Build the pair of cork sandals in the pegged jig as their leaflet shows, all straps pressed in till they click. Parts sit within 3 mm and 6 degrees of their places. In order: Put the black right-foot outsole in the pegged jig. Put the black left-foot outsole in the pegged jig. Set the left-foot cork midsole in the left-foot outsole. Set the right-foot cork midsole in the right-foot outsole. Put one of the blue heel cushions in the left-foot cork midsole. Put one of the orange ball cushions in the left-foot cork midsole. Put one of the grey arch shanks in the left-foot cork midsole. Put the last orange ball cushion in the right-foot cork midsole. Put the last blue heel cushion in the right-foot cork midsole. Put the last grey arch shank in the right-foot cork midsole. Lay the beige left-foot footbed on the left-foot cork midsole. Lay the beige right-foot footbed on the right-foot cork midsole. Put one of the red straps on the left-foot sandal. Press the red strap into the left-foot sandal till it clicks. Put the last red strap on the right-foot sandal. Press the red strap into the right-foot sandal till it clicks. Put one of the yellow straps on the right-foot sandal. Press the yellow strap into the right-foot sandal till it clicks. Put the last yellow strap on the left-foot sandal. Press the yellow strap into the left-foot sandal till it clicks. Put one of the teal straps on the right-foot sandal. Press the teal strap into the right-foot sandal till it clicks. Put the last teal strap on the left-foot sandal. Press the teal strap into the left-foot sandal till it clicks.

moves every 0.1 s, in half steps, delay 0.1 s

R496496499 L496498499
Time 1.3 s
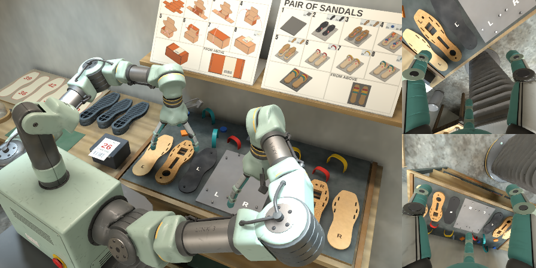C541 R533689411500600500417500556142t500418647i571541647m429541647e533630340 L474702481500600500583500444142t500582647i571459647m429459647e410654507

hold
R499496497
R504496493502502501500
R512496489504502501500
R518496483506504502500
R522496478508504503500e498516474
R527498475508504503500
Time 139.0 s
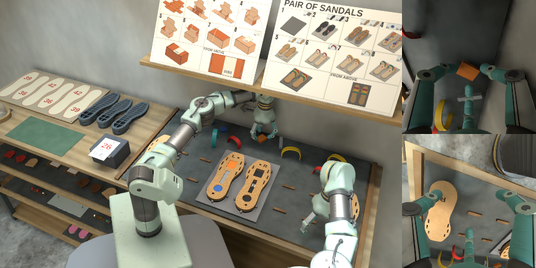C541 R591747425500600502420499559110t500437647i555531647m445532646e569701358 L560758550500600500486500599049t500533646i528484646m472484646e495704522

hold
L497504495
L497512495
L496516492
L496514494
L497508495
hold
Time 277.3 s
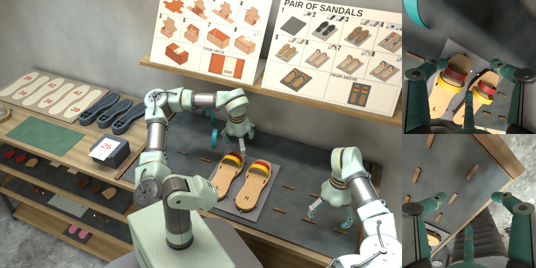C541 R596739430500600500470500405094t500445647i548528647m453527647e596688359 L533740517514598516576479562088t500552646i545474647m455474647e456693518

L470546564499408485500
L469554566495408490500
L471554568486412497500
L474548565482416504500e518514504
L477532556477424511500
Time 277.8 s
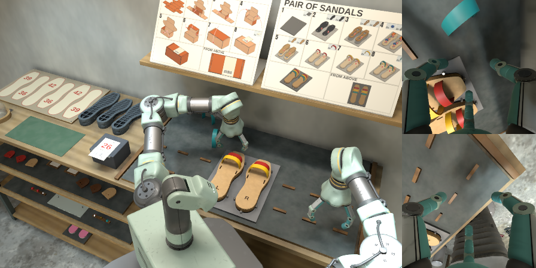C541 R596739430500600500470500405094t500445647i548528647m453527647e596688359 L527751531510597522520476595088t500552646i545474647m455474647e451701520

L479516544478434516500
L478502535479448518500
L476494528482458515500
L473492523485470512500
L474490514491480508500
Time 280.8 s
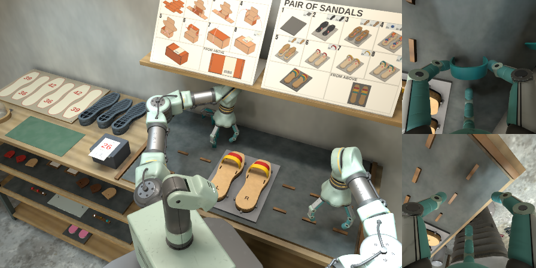C541 R596739430500600500470500405094t500445647i548528647m453527647e596688359 L515757545488599503469494595074t500546647i539476647m463479646e456701520

hold
Li495506499
hold
hold
L498490493503502499500
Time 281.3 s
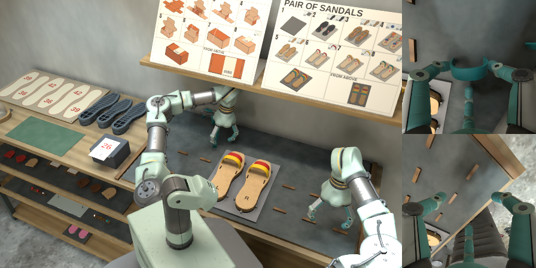C541 R596739430500600500470500405094t500445647i548528647m453527647e596688359 L515757545488599503469494595069t500546646i538476647m468481646e456701520

L499484485506506500500
L497480472510512501500
L495480458516518503500
L494480443520524503500i496507499
L494476430523530501500
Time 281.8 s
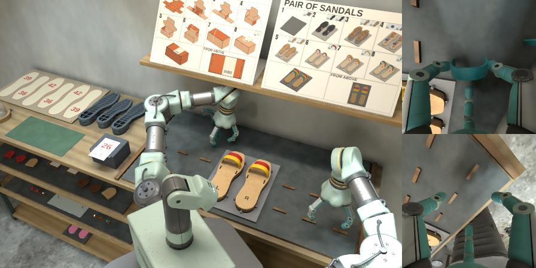C541 R596739430500600500470500405094t500445647i548528647m453527647e596688359 L515754542488599508474489596069t500546646i538476647m468481646e454700520

L497462421520540498500
L503448417513550498500
L513432411504560499500
L522428404497568503500
L526432391492576506500
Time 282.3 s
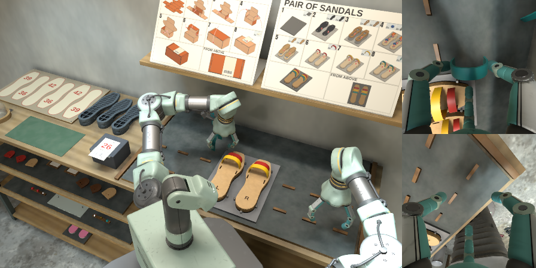C541 R596739429500600500470500405094t500445647i548528647m453527647e596688359 L515747527494597523503477597069t500546646i538477647m468481646e449696519

L529444381489582507500
L530458373489584507500
L534472372489584507500
L538488376491584508500
L540504381492584510500i497508499e575476489
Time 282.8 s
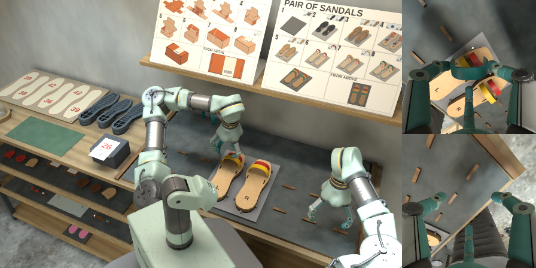C541 R596739429500600500470500405094t500445647i548528647m453527647e596688359 L522736503502598519557484580069t500546646i538477647m468481646e456688517

L546518395492580510500e580482489
L553526412495574509500
L560530436496566507500
L563532456496558505500
L561530476497546503500i495506499
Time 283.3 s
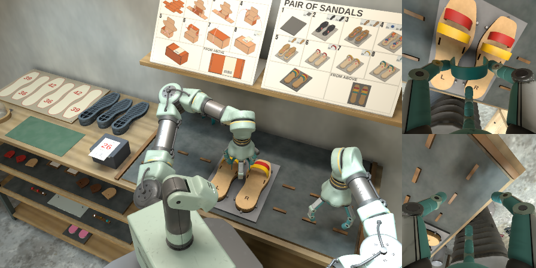C541 R596739429500600500470500405094t500445647i548528647m453527647e596688359 L532739482504599513592492538069t500546646i539478647m468481646e472685515

L554528489499536502500
L541524497500526500500
L530520499500520500500
L517512499
hold
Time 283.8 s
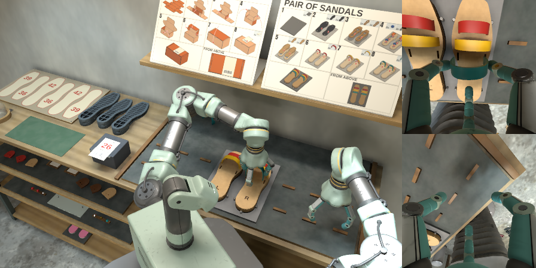C541 R596739429500600500470500405094t500445647i548528647m453527647e596688359 L542746479505599511599494512069t500546646i539478647m468481646e482687513

hold
hold
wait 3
L498502499503504499500
L496508499503508499500
L496510499
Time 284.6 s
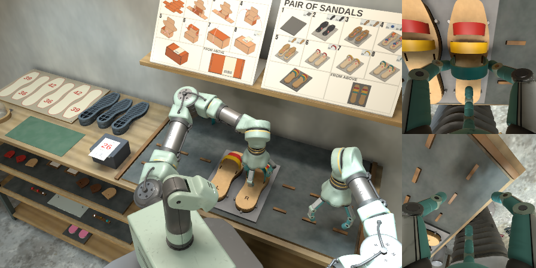C541 R596739429500600500470500405094t500445647i548528647m453527647e596688359 L544747479505599511599494509069t500546646i539478647m468481646e483687513

L496510499
L499514497
L499518497
L499518497
L499512497
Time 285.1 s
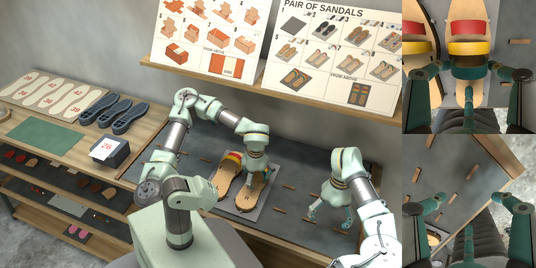C541 R596739429500600500470500405094t500445647i548528647m453527647e596688359 L543750479506599511600494506069t500546646i539478647m468481646e483689514

hold
L499500497
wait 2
Lt500497500i497503500
Lt500501500i500500501
Lt500502500i501499500m499499500
Lt500503500i502499500m497498500
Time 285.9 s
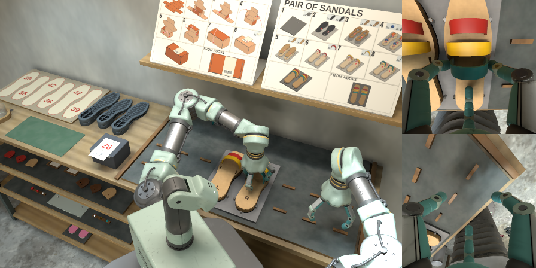C541 R596739429500600500470500405094t500445647i548528647m453527647e596688359 L543752479506599511600493506070t500546646i540477647m468481646e483690514

Lt500504500i503499499m496498500
Lt500504500i504498500m491495501
Lt500501500i502499500m491495501
hold
hold
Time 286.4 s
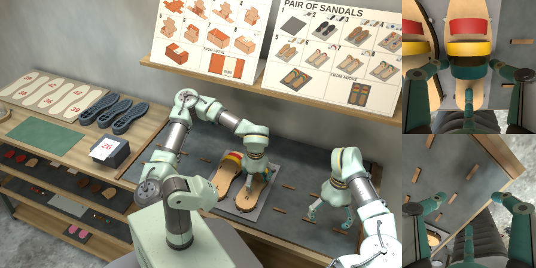C541 R596739429500600500470500405094t500445647i548528647m453527647e596688359 L543752479506599511600493506082t500551646i543475647m460477646e483690514

hold
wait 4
L499490497
L499478497
L501460498
L501446498
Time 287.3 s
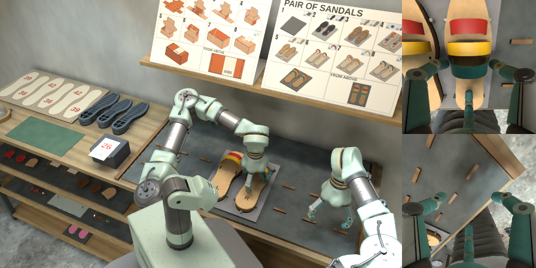C541 R596739430500600500470500405094t500445647i548528647m453527647e596688359 L543751479506599511600493506084t500550646i543475647m457475647e483690514

L491440501497500501500
L477444507492500504500
L463454515490500505500
L456470519487500506500
L458484519487500508500
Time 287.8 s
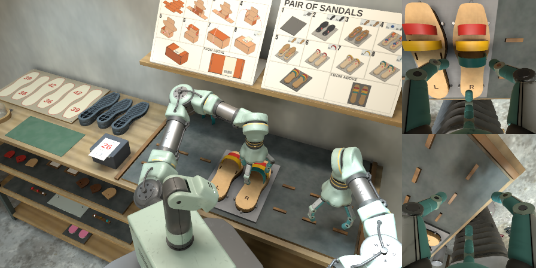C541 R596739429500600500470500405094t500445647i548528647m453527647e596688359 L541740480505600508600495506084t500550646i543475647m457475647e479685513

L463494515487500506500
L473502510492500506500
L486508504
L494516500
L499522497
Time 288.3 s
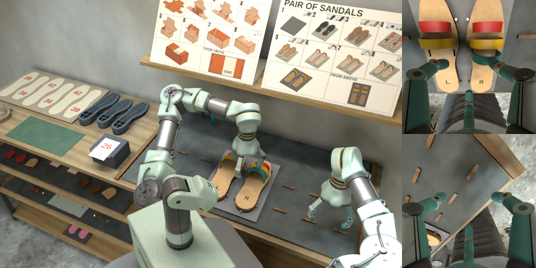C541 R596739430500600500470500405094t500445647i548528647m453527647e596688359 L534739484500600500600499506084t500550646i543475647m457475647e471686515

L499526497
L497532497
L496534499
Lt500498501
L496520499497500509500t500499502
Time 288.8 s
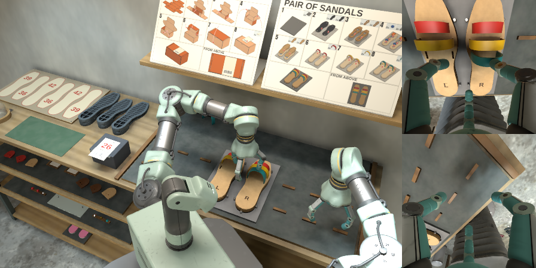C541 R596739429500600500470500405094t500445647i548528647m453527647e596688359 L534742484504600502600495506084t500551645i543475647m457475647e470689516

L496506499
L496490499
L496478499t500498502
L497470497
L497466497
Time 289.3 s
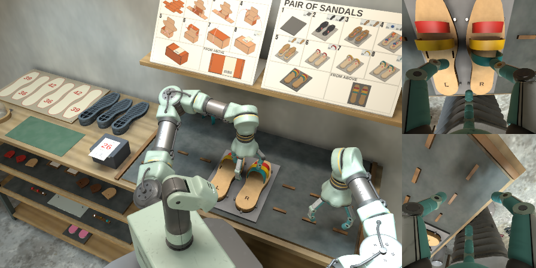C541 R597739430500600500470500405094t500445647i548528647m453527647e596688360 L534741484503600500600497506084t500551647i543475647m457475647e470688516

L497472495t500500499
L499482496t500501499
hold
hold
hold
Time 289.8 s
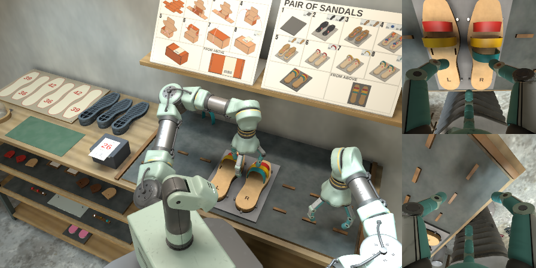C541 R596739429500600500470500405094t500445647i548528647m453527647e596688359 L534736484500600500600500506084t500550647i543475647m457475647e471685515

hold
L489500509501494498500t500502500i502499500m497499500
L478502522503486499500
L464506538503476497500
L454510550503470497500m499499500
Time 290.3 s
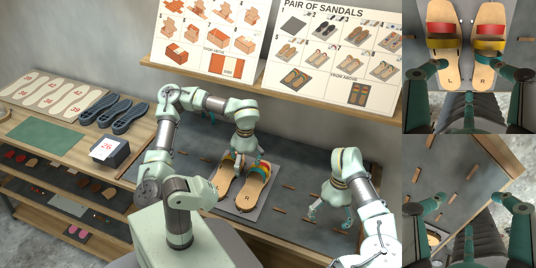C541 R596739429500600500470500405094t500445647i548528647m453527647e596688359 L532737486501600501599499511087t500552647i545474647m455475647e469686515

L443512563503462497500
L435516573504456495500
L426518587504448495500
L419524597504442493500
L414528606503436492500
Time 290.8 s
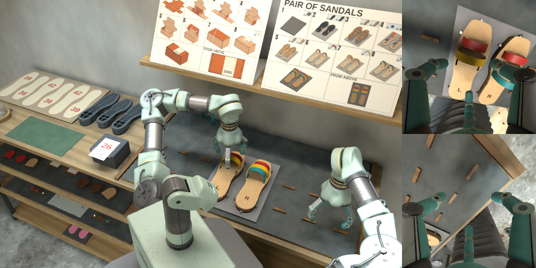C541 R596739430500600500470500405094t500445647i548528647m453527647e596688359 L519740501504600503592495540088t500552647i545474647m455474647e453692518

L416532613503432491500
L423538617503430491500
L432544621503428491500
L441548626503426491500
L448546630501424490500
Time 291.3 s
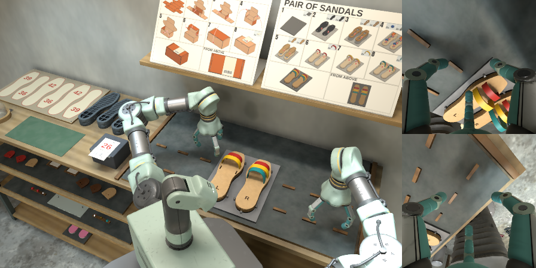C541 R596739430500600500470500405094t500445647i548528647m453527647e596688359 L504749526508599507561490578088t500552647i545474647m455474647e432705517

L455534635499424489500
L459522634497426491500
L465510630496430492500e519494506
L472504621496438494500e531480508
L480496609495446496500e546478513
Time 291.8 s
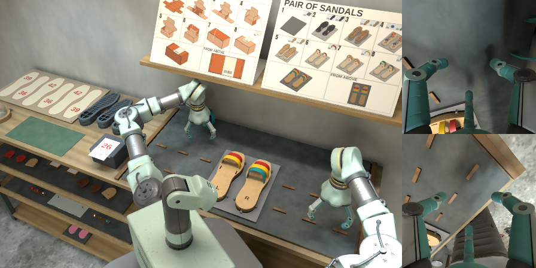C541 R596739430500600500470500405094t500445647i548528647m453527647e596688359 L495756554509599509512489599088t500552647i545474647m455474647e427710516

L488492597495454496500e556476515
L497492583497462497500
L506492570499470497500
L514490551498480499500
L518490535500488500500
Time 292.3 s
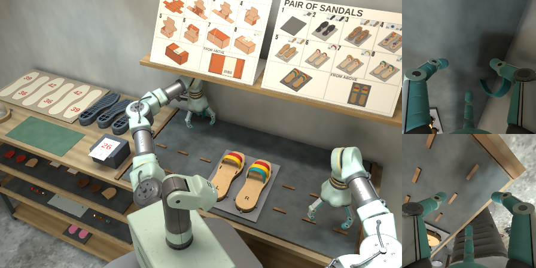C541 R596739430500600500470500405094t500445647i548528647m453527647e596688359 L493755573509599508481493598088t500552647i545474647m455474647e437705518

L514492520
hold
hold
L499496497500500500500
hold
hold
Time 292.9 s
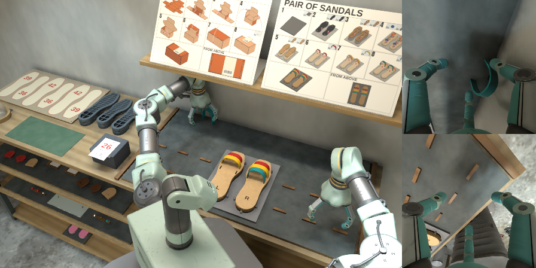C541 R596739430500600500470500405094t500445647i548528647m453527647e596688359 L496754577509599508478494597088t500552647i545474647m455474647e444704519

hold
hold
L499496496
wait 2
L506502502
L510506508
L513510511
L511508510
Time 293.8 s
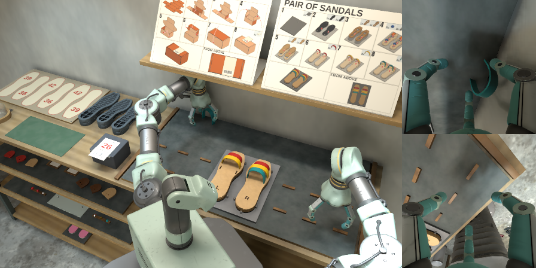C541 R596739429500600500470500405094t500445647i548528647m453527647e596688359 L496755578508599508478494597088t500552647i545474647m455474647e445704520

hold
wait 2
L499496497
hold
hold
Lt500492500i493504500m507504500
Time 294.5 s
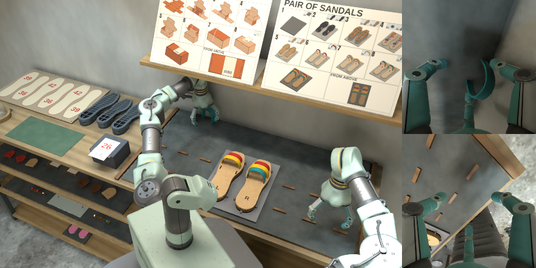C541 R596739430500600500470500405094t500445647i548528647m453527647e596688359 L498757580508599508478494597088t500552647i545474647m455474647e448704520

Lt500498500i497501500m503502500
Lt500495499i494504499m507504499
Lt500495500i496502500m504502500
Lt500495500i496503500m504502500
Lt500499500i499501500m502501500
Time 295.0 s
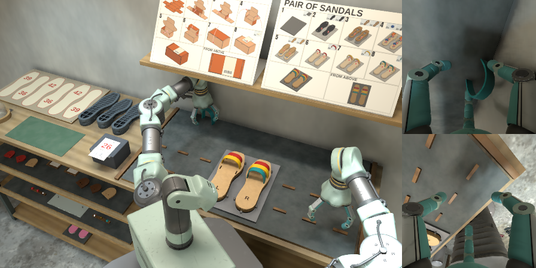C541 R596739430500600500470500405094t500445647i548528647m453527647e596688359 L498757580508599508478494597075t500546647i539478646m460476646e448704520

Lt500497499i495503499m506505499
hold
Lt500495499i495503499m507505499
Lt500494500
Li498501500m505506500
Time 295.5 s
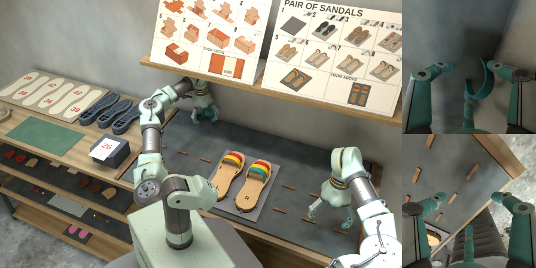C541 R596739430500600500470500405094t500445647i548528647m453527647e596688359 L498757580508599508478494597070t500546646i534481646m462477646e448704520

hold
hold
L499490489503498497500
L498484480504498495500
L498478463510496491500
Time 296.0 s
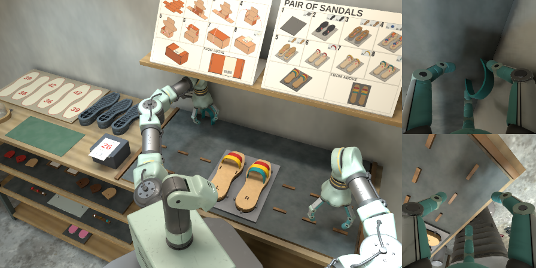C541 R596739430500600500470500405094t500445647i548528647m453527647e596688359 L498756579509599509477493597069t500546647i532482646m462476647e448704520

L495478446513496487500
L494484418513492485500
L493490394513490485500
L493492369508488490500m505507499
L495490353504486495500
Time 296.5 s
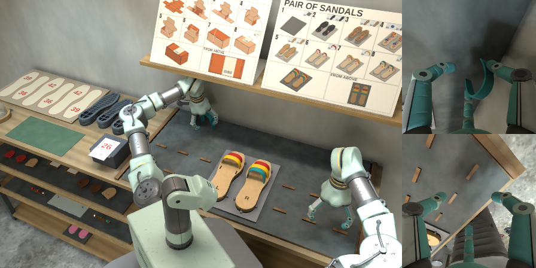C541 R596739430500600500470500405094t500445647i548528647m453527647e596688359 L497754565517597518472487595069t500546647i532482646m462476647e431708517

L496484343498486499500
L497480341495486503500
L497474341490486505500
L499472341489486507500
L503470341489484509500
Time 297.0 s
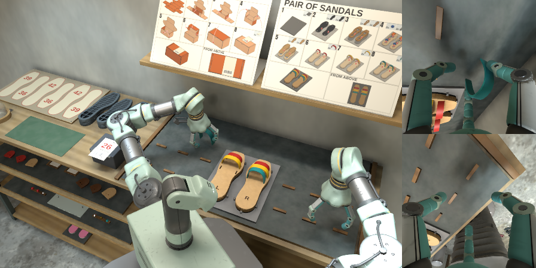C541 R596739429500600500470500405094t500445647i548528647m453527647e596688359 L496750534515597519462488592069t500546647i532482646m462476647e420713513

L509470343489484509500
L521472351489484509500m504508499e559452520
L535474364489486507500e580438520
L559480387492486506500e602436524
L577486408492486506500e621440522
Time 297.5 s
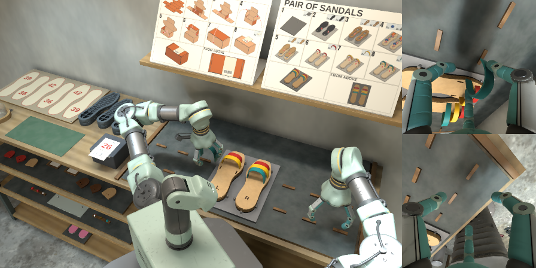C541 R596739429500600500470500405094t500445647i548528647m453527647e596688359 L500745503509599514452492587069t500546647i532482646m462477647e428706516

L586496432492486504500e621454517
L582504452493488502500
L565508469496490501500
L549510481498494499500
L528506491
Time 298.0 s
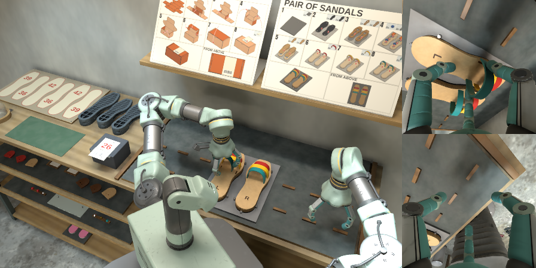C541 R596739430500600500470500405094t500445647i548528647m453527647e596688359 L515746492505599511444494583069t500546647i532482646m462477647e451697519

hold
hold
hold
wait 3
L499502502499500502500
L502506507499500504500
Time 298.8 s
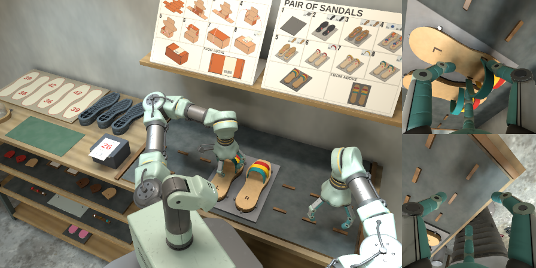C541 R596739430500600500470500405094t500445647i548528647m453527647e596688359 L518746491505599511444494582069t500546647i532482646m462477647e455697519

L501510509
L501510504499500504500
L500514500
L499518497
L499518496
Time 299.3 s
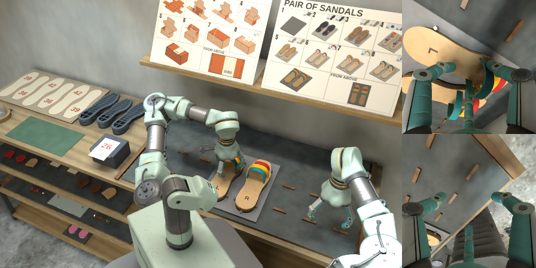C541 R596739430500600500470500405094t500445647i548528647m453527647e596688359 L518749493503599510444494582069t500546647i532482646m461477647e455698519

L499512497
hold
hold
hold
Lt500496499m504505499
Lt500499500m501502500
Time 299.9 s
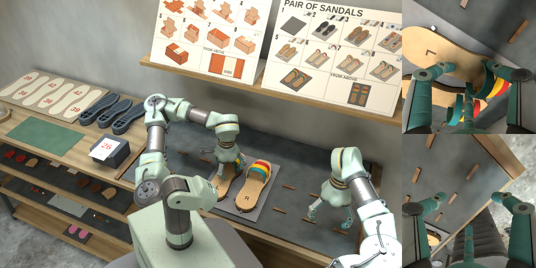C541 R596739429500600500470500405094t500445647i548528647m453527647e596688359 L518752492503599510444493582069t500546647i532482646m461477647e455699520

Lt500501500i501500500m499500500
Lt500502500i502499500m498499500
Lt500503500i504498500m497499500
Lt500504500i505497500m496498500
Lt500504500i509494501m496498500
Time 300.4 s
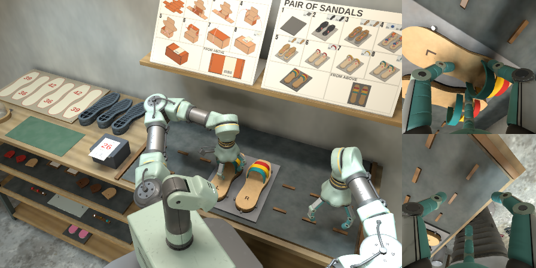C541 R596739430500600500470500405094t500445647i548528647m453527647e596688359 L518752493503599510444493582074t500549647i534481646m459476647e455699520

Lt500501500i508495501m498499500
hold
Li503498500
hold
hold
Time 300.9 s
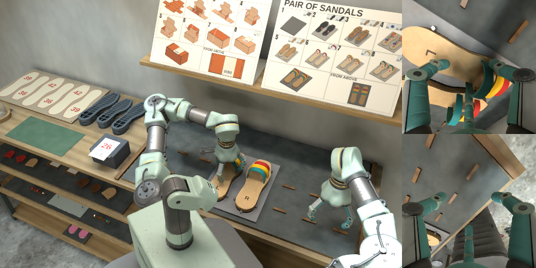C541 R596739430500600500470500405094t500445647i548528647m453527647e596688359 L518752493503599510444493582084t500551647i543475647m456475647e455699520

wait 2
L499494497
L499480497
L499462497
L494442500
L484432503497498501500
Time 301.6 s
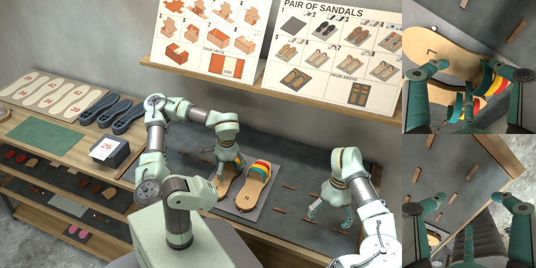C541 R596739430500600500470500405094t500445647i548528647m453527647e596688359 L518749493503599510444494583084t500550647i543475646m456475647e455698519

L467438510491500503500
L454454518486500504500
L449476521486500504500
L456492519488500504500
L471504511
